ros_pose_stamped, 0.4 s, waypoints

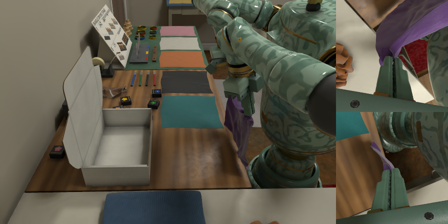R 299 16 249, -29 1 -96, -96 1 29, 1. L 299 206 250, -30 1 -95, -71 -67 22, 2. Base. Camera 527 785 648, -1 -82 -57, -100 1 0
right_pose: {position: {x: 0.2990, y: 0.0158, z: 0.2488}, orientation: {x: 0.695, y: -0.704, z: -0.104, w: 0.101}}
right_gripper: {position: 0.0014}
left_pose: {position: {x: 0.2994, y: 0.2056, z: 0.2501}, orientation: {x: 0.904, y: -0.400, z: -0.141, w: 0.059}}
left_gripper: {position: 0.0017}
base: {forward: 0.0000, left: 0.0000, turn_left: 0.000}

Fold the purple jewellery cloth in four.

right_pose: {position: {x: 0.3007, y: 0.0160, z: 0.2345}, orientation: {x: 0.695, y: -0.704, z: -0.104, w: 0.102}}
right_gripper: {position: 0.0000}
left_pose: {position: {x: 0.3004, y: 0.2057, z: 0.2358}, orientation: {x: 0.904, y: -0.399, z: -0.141, w: 0.059}}
left_gripper: {position: 0.0043}
base: {forward: -0.0003, left: 0.0000, turn_left: 0.000}
